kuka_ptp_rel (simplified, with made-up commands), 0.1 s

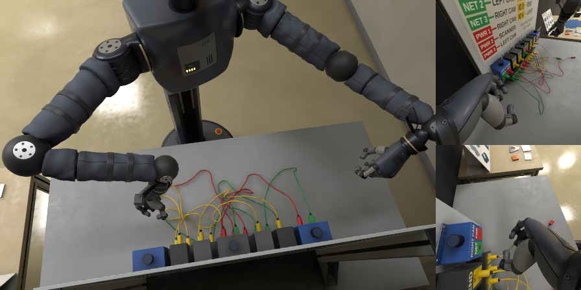R joints 104 58 -124 126 67 -91 -139, 443 -339 214, 61 -10 -79, -65 -63 -42, 16, tips 17 25 106, 17 69 108, 7 44 74, -10 41 66, -21 40 59. L joints 73 30 -35 34 89 -103 -47, 620 291 297, -41 -25 -88, -52 86 0, 16, tips 17 -25 106, 17 -69 107, 7 -44 74, -10 -40 66, -22 -40 59. Torso joints 852. Base. Camera 665 -243 1108, -35 21 -91, 49 87 1

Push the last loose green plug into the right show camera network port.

R: PTP_REL {A1 -0.31, A2 -0.54, A3 0.40, A4 0.28, A5 2.83, A6 -2.19, A7 3.03}
R: GRIP(16.1)
L: PTP_REL {A1 -0.10, A2 0.07, A3 0.04, A4 0.28, A5 0.04, A6 0.01, A7 0.16}
